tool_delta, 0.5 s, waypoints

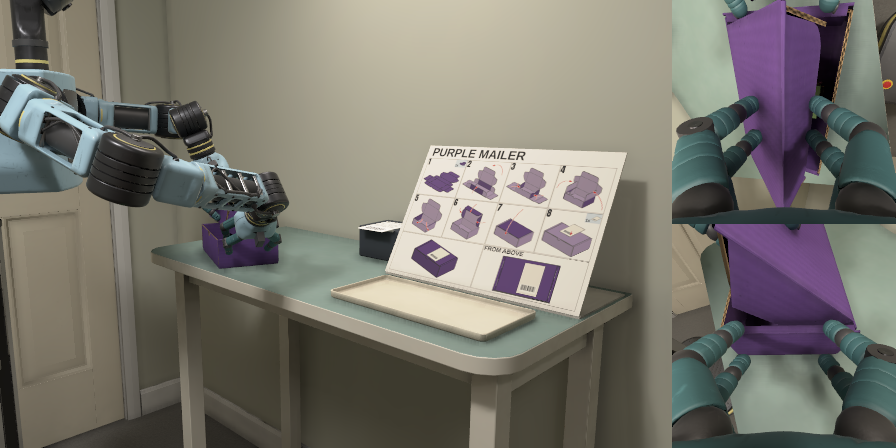R -194 264 1293, -30 56 78, 93 0 36, 70, tips 19 -43 130, 19 43 131, -19 43 131, -19 -43 131. L -256 207 1390, 33 93 13, -87 36 -33, 43, tips 19 30 132, 19 -30 131, -19 -30 131, -19 30 132. Base. Camera 1126, 0 17 98, 100 0 0

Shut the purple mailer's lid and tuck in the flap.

R492500505500498500508t498497501i500505500m500500500r500500500 L500517514497500500484t499497498i500503500m500502500r500495499 B500500500
